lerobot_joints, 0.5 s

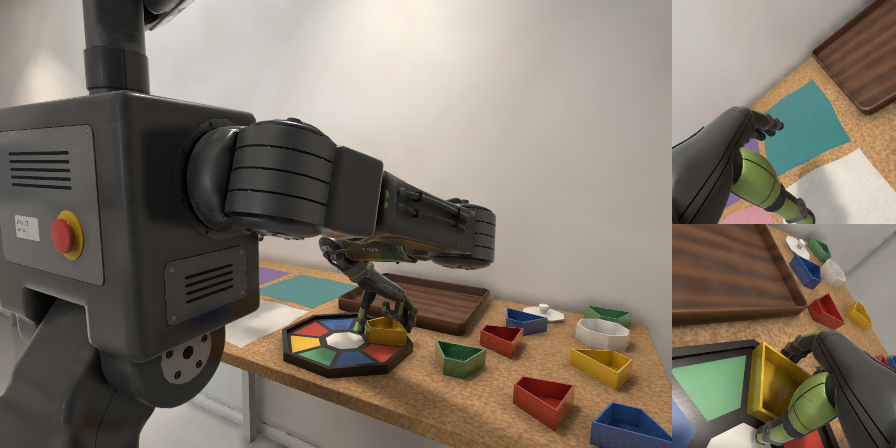R joints 74 23 -94 93 -137 102 -57, 515 -128 37, 0 0 -100, 63 -78 1, 88, tips 15 -5 124, 24 99 125, 6 98 125, -10 41 60, -22 41 54. L joints 55 32 -33 106 37 -102 37, 546 197 210, 0 0 -100, -100 0 0, 96, tips 15 12 123, 21 -106 124, 4 -106 125, -13 -107 122, -28 -104 102. Torso joints 413. Base. Camera -263 -453 386, 86 49 -14, 50 -87 1
{"right_j1.pos": 73.6, "right_j2.pos": 22.9, "right_j3.pos": -93.9, "right_j4.pos": 93.2, "right_j5.pos": -137.1, "right_j6.pos": 101.5, "right_j7.pos": -57.4, "right_grip.pos": 92, "right_thumb_x.pos": 14.7, "right_thumb_y.pos": -5.0, "right_thumb_z.pos": 124.5, "right_index_x.pos": 24.1, "right_index_y.pos": 98.7, "right_index_z.pos": 125.4, "right_middle_x.pos": 6.3, "right_middle_y.pos": 98.2, "right_middle_z.pos": 125.5, "right_ring_x.pos": -9.8, "right_ring_y.pos": 41.4, "right_ring_z.pos": 60.1, "right_little_x.pos": -22.2, "right_little_y.pos": 40.6, "right_little_z.pos": 54.3, "left_j1.pos": 55.2, "left_j2.pos": 31.7, "left_j3.pos": -33.0, "left_j4.pos": 105.7, "left_j5.pos": 37.0, "left_j6.pos": -102.1, "left_j7.pos": 37.0, "left_grip.pos": 100, "left_thumb_x.pos": 15.0, "left_thumb_y.pos": 12.0, "left_thumb_z.pos": 123.1, "left_index_x.pos": 21.1, "left_index_y.pos": -105.6, "left_index_z.pos": 124.2, "left_middle_x.pos": 4.0, "left_middle_y.pos": -106.2, "left_middle_z.pos": 125.3, "left_ring_x.pos": -12.6, "left_ring_y.pos": -106.9, "left_ring_z.pos": 121.5, "left_little_x.pos": -28.1, "left_little_y.pos": -104.4, "left_little_z.pos": 102.2, "t1.pos": 412.6, "forward.pos": 0.0, "left.pos": 0.0, "turn_left.pos": 0.0}

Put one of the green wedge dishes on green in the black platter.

{"right_j1.pos": 79.6, "right_j2.pos": 24.9, "right_j3.pos": -96.4, "right_j4.pos": 97.1, "right_j5.pos": -132.2, "right_j6.pos": 101.2, "right_j7.pos": -57.8, "right_grip.pos": 94, "right_thumb_x.pos": 14.9, "right_thumb_y.pos": -5.2, "right_thumb_z.pos": 124.5, "right_index_x.pos": 24.0, "right_index_y.pos": 98.9, "right_index_z.pos": 125.4, "right_middle_x.pos": 6.2, "right_middle_y.pos": 98.9, "right_middle_z.pos": 125.4, "right_ring_x.pos": -9.8, "right_ring_y.pos": 40.9, "right_ring_z.pos": 65.4, "right_little_x.pos": -21.2, "right_little_y.pos": 40.3, "right_little_z.pos": 57.5, "left_j1.pos": 55.3, "left_j2.pos": 31.6, "left_j3.pos": -33.0, "left_j4.pos": 105.7, "left_j5.pos": 37.0, "left_j6.pos": -102.2, "left_j7.pos": 37.0, "left_grip.pos": 100, "left_thumb_x.pos": 15.0, "left_thumb_y.pos": 12.0, "left_thumb_z.pos": 123.1, "left_index_x.pos": 21.1, "left_index_y.pos": -105.6, "left_index_z.pos": 124.2, "left_middle_x.pos": 4.0, "left_middle_y.pos": -106.2, "left_middle_z.pos": 125.3, "left_ring_x.pos": -12.6, "left_ring_y.pos": -106.9, "left_ring_z.pos": 121.5, "left_little_x.pos": -28.1, "left_little_y.pos": -104.4, "left_little_z.pos": 102.2, "t1.pos": 411.9, "forward.pos": -0.2, "left.pos": 0.1, "turn_left.pos": 0.0}
